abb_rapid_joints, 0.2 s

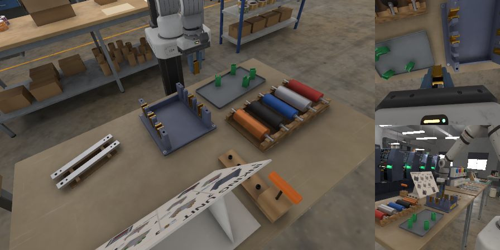R joints 5 25 111 0 45 -13, 546 -45 162, -1 0 -100, 14 -99 0, 22. Torso joints 568. Base. Camera 1176 -272 552, -66 17 -73, 35 93 -9
MoveAbsJ [5.3,25.1,110.7,0.3,44.5,-13.3], vmax, fine, tool0;
g_MoveTo 22.3;
Set_torso [567.8];
Set_base [0.0,0.0,0.0];

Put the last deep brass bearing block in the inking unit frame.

MoveAbsJ [10.1,27.0,107.7,0.2,45.6,-20.0], vmax, fine, tool0;
g_MoveTo 0.3;
